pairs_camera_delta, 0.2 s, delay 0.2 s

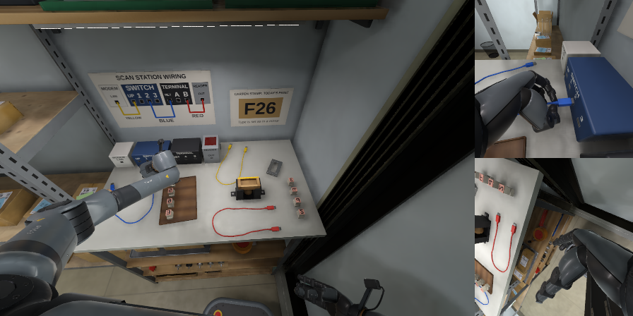R 186 378 530, -91 -6 41, 36 39 85, 96, tips 17 -13 122, 29 106 123, 6 107 125, -18 107 121. L -399 49 874, -8 12 99, 95 -30 11, 0, tips 17 -36 108, 25 -56 109, 6 -44 75, -13 -40 67. Base. Head 6 48. Camera 709, 0 -68 -74

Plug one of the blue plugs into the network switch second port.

R: position x=+0 y=-1 z=+1 rotation rx=-0.1 ry=+0.0 rz=+0.0 ring ring_x=+0 ring_y=+0 ring_z=+0 | L: position x=+2 y=-12 z=+7 rotation rx=+0.1 ry=+0.2 rz=+0.2 grip=+1 thumb thumb_x=+0 thumb_y=+0 thumb_z=+0 index index_x=+0 index_y=+1 index_z=+0 middle middle_x=+0 middle_y=+0 middle_z=+0 ring ring_x=+0 ring_y=+0 ring_z=+0 | base forward=+0 left=+0 turn_left=+0.0
